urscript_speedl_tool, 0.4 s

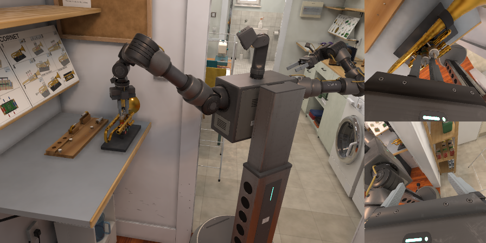R 666 398 1617, -86 49 -11, -3 18 98, 110. L -258 550 1243, 0 100 0, 90 -1 44, 21. Base. Camera 699, 2 43 90, 100 -5 0

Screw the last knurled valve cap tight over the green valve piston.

speedl(in_tool([0.000, 0.000, 0.000, 0.00, 0.00, 0.00]), a=5) # right
rq_move(0) # right
speedl(in_tool([0.000, 0.001, 0.000, 0.00, -0.01, 1.47]), a=5) # left
rq_move(254) # left
set_base([0.000, 0.000, 0.000])
